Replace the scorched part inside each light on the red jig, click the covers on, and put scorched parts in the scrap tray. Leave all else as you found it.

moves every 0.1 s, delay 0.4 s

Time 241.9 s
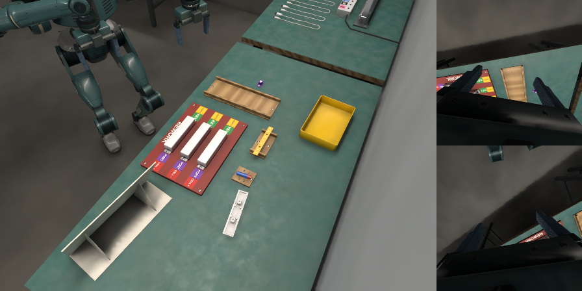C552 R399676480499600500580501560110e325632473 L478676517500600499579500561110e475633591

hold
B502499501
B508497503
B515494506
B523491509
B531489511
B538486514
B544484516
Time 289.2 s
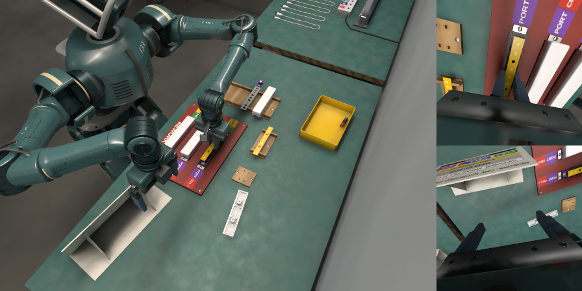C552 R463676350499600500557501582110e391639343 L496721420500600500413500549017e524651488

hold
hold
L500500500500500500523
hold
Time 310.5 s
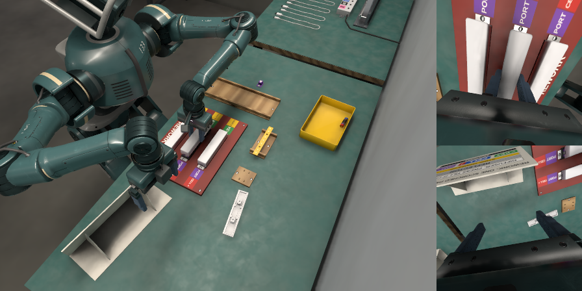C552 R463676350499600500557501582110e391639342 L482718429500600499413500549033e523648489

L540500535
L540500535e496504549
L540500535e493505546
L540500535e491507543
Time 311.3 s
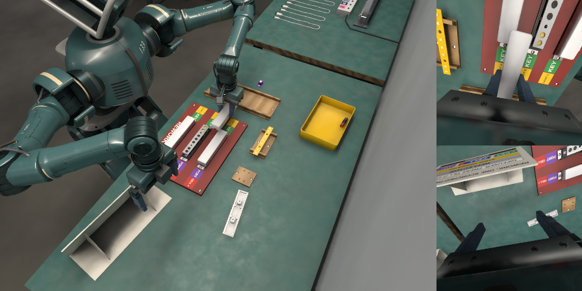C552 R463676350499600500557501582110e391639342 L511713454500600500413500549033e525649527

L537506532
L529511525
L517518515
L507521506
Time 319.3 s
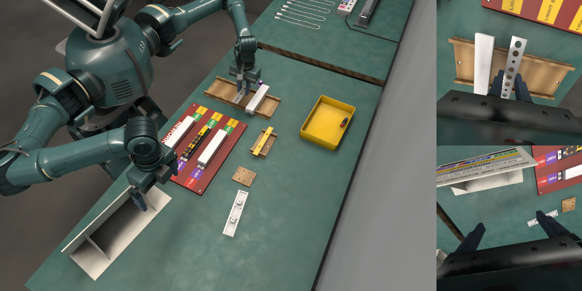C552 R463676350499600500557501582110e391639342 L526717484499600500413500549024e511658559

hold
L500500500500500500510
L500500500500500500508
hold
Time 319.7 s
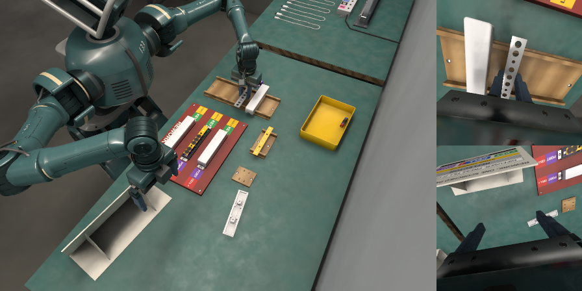C552 R463676350499600500557501582110e391639342 L528726488500600500413500549024e510660559

hold
hold
L500494500
L500486499
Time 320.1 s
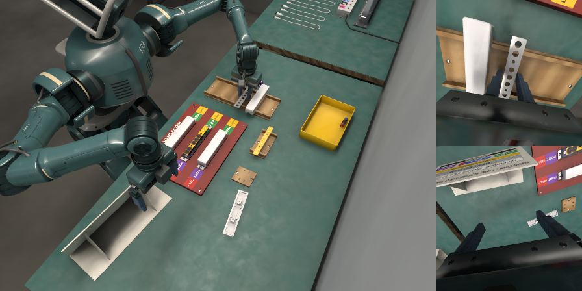C552 R463676350499600500557501582110e391639342 L528726488500600500413500549032e510660559

L495478494
L489473487e505489493
L482477476e512485483
L474484466
L469492461
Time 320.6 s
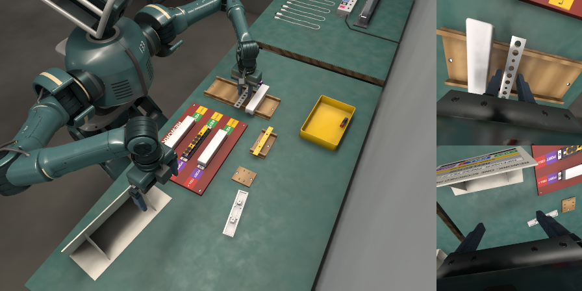C552 R463676350499600500557501582110e391639342 L529725488500600500413500549032e510659559

L468498460
L468500460
L468500460e516487451
L468500460
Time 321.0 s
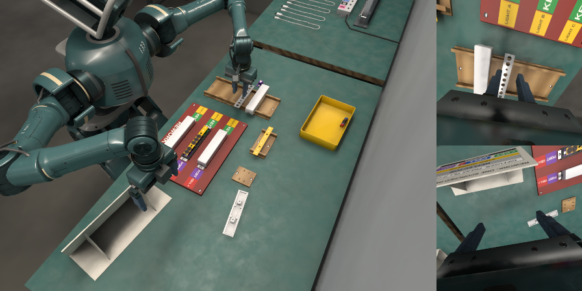C552 R463676350499600500557501582110e391639342 L522715480500600500413500549032e515654552

L469500460
L468500460
L468500460
L469503461
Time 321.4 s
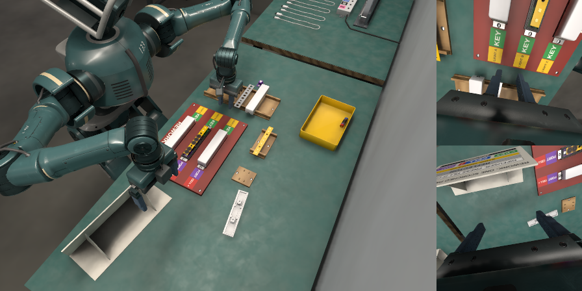C552 R463676350499600500557501582110e391639343 L507713460500600501413500549032e523649532

L470506461e494498447
L476512469
L483518479
L491519489
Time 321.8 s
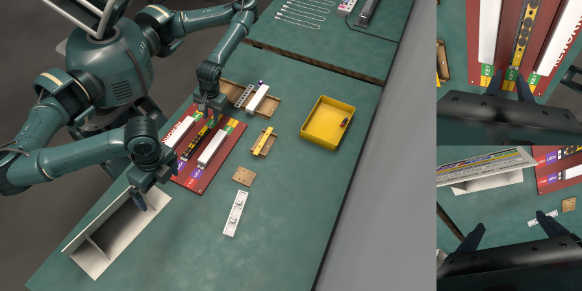C552 R463676350499600500557501582110e391639343 L494713445500600501413500549032e526646508

L497516497
L500510500
hold
hold
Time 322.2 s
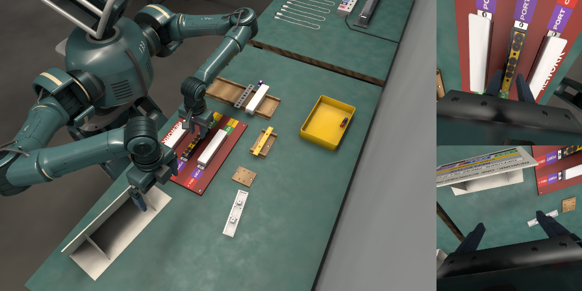C552 R463676350499600500557501582110e391639342 L483717430500600501413500549032e523647489

hold
L500499500500500500481
hold
hold
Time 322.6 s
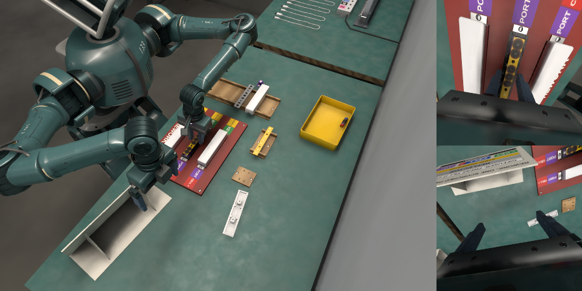C552 R463676350499600500557501582110e391639342 L481723428500600500413500549032e523650487

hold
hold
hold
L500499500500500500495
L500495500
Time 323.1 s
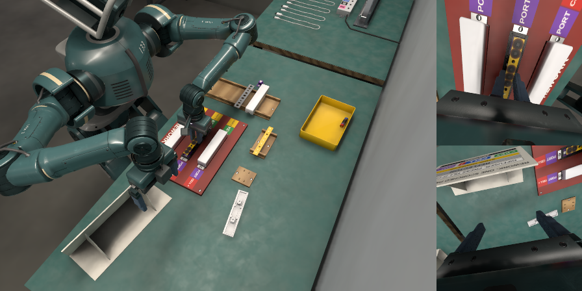C552 R463676350499600500557501582110e391639342 L481723428500600500413500549018e523650488

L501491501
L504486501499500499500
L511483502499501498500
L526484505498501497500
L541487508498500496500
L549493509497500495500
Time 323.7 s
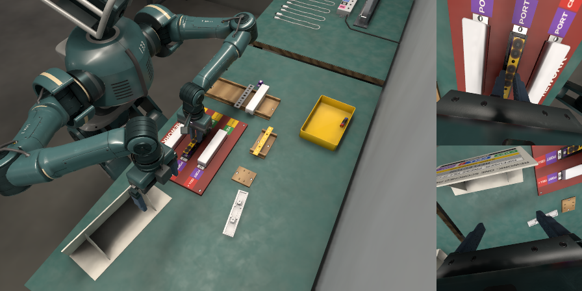C552 R463676350499600500557501582110e391639342 L481721429500600500413500549017e523649488

L552497510497501495500
L553499511497501495500e502500531
L553500511497500495500
L553500510497500494500
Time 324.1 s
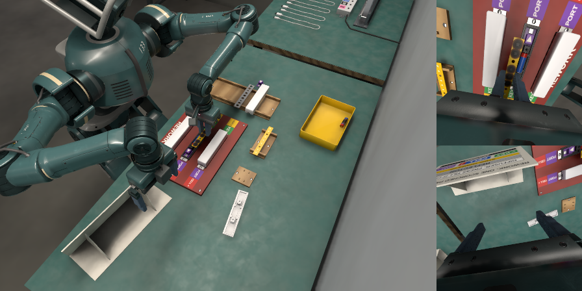C552 R463676350499600500557501582110e391639342 L492714431504600497413505550017e525646497

L553500510498501494500
L553500510498501495500
L553500510497500495500
L553500511496500495500
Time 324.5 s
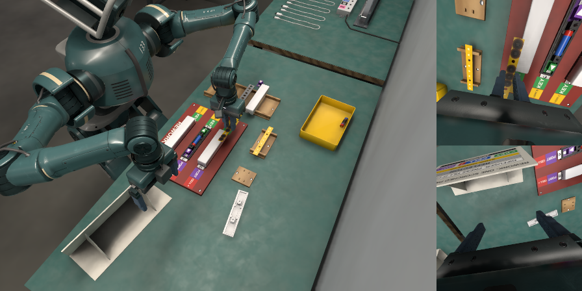C552 R463676350499600500557501582110e391639342 L515713435511599492414513550017e526646511

L553500511497501494500
L553499510497501494500
L553499510497500494500e499502506
L552500510497500495500
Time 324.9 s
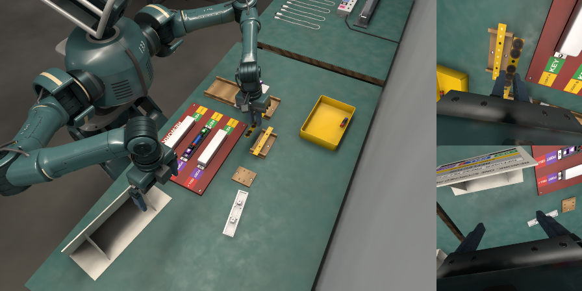C552 R463676350499600500557501582110e391639342 L538713439518598489416522550017e526649520

L552499510497501495500
L553500510497501495500
L553500510497500494500
L552501510497500494500
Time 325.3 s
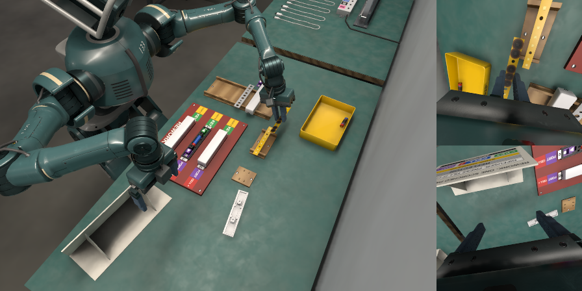C552 R463676350499600500557501582110e391639342 L561713444526595484419531550017e526651524

L549505509496501495500
L542512507497501495500
L530519505498500496500
L515524501
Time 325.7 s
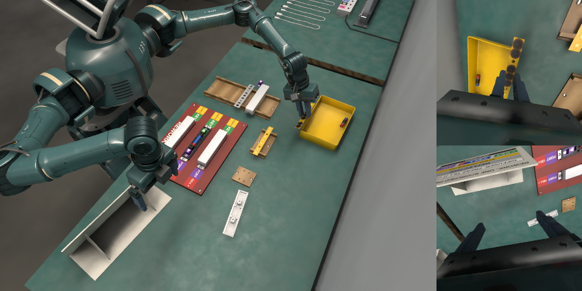C552 R463676350499600500557501582110e391639342 L585713449533592480422539549017e526654523

L504524499499500499500
L500517499
L500510500
hold
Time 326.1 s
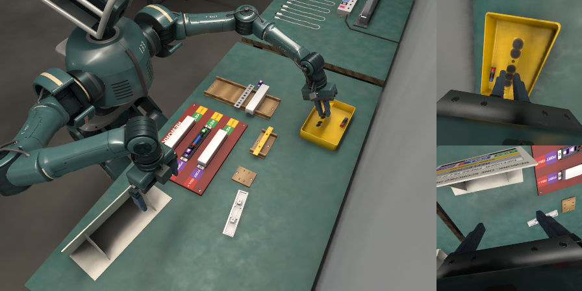C552 R463676350499600500557501582110e391639343 L603718452538589476425545548017e527660517

hold
hold
hold
L499498500500500500517
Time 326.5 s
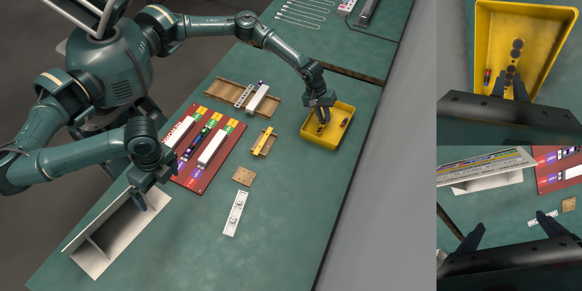C552 R463676350499600500557501582110e391639343 L604726452539588475425547547017e528664516

L499496500
L500496500
L501498500
L500495500
L500489500
